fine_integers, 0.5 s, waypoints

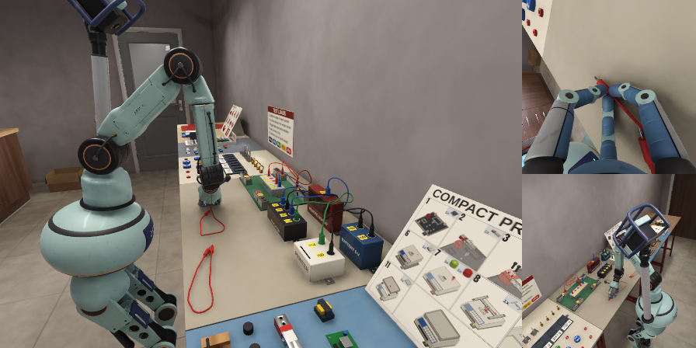R 298 110 14, -2 68 -73, 2 -73 -68, 6, tips 0 -13 146, 9 3 145, -9 3 145. Base. Camera 236 -956 499, 25 91 -33, 96 -27 -1
29822,10991,1387,-23879,-362,173,583,0,-1302,14632,918,313,14508,-946,331,14496,0,0,0

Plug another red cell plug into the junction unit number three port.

29809,11009,5791,-23889,-367,184,0,0,-1365,14712,207,340,14284,-194,384,14279,0,-16,0
